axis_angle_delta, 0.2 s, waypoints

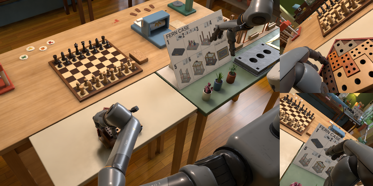R 462 -198 1138, 1 0 -100, 100 -8 1, 96, tips 17 -13 122, 29 106 123, 6 107 125, -18 107 121. L 547 326 866, 1 2 -100, -98 -20 -1, 59, tips 16 6 124, 28 -95 125, 6 -45 63, -14 -43 56. Base. Camera -105 571 1761, 60 -38 -71, -55 -84 -1

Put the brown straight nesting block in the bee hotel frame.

right position: 0.0 0.0 0.0; thumb: 0.0 0.0 0.0; index: 0.0 0.0 0.0
left position: -0.1 0.0 1.8; gripper: 6.0; thumb: 0.0 -0.1 0.0; index: 0.1 -0.4 0.0; middle: 0.0 0.0 0.6; ring: 0.0 0.1 0.5
base: 0.0 0.0 0.0
